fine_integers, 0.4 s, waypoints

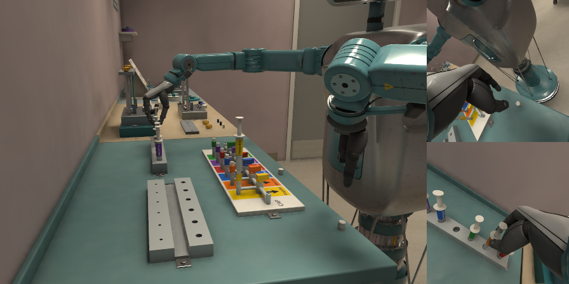R 651 -297 104, -1 24 -97, 100 10 1, 2, tips 15 33 123, 16 58 125, 6 44 67. L 268 273 112, 0 0 -100, 41 91 0, 16, tips 15 -25 125, 16 -69 125, 6 -43 74. Base. Camera 573 833 335, -10 -96 -26, -99 10 0
65138,-29711,10411,-19874,-21901,-2588,245,1487,3308,12325,1589,5751,12491,646,4354,6714,26765,27298,11243,6664,30682,23,1561,1482,-2526,12465,1552,-6873,12515,601,-4301,7417,0,0,0

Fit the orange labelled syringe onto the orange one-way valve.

61989,-29178,13902,-19869,-21874,-2552,0,1807,5648,11396,2088,3342,11394,650,4461,6368,26741,27301,11247,6664,30679,23,1592,1501,-2535,12467,1573,-6794,12443,596,-4316,7446,-3,-20,-1
